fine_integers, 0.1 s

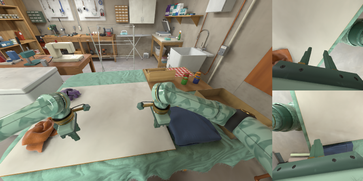R 400 -149 953, 0 1 -100, 100 3 0, 0. L 423 241 931, 0 0 -100, -96 -28 0, 40. Base. Head -8 38. Camera 155 -12 1378, 78 -11 -62, -14 -99 0
40034,-14940,95296,-21880,-22454,-32,0,42274,24072,93087,-25104,18870,63,3999,0,0,0,-1410,6628

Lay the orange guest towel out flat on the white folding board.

40050,-14928,95289,-21881,-22452,-27,0,42294,24086,93075,-25105,18872,62,3999,441,5720,34,-1408,6628
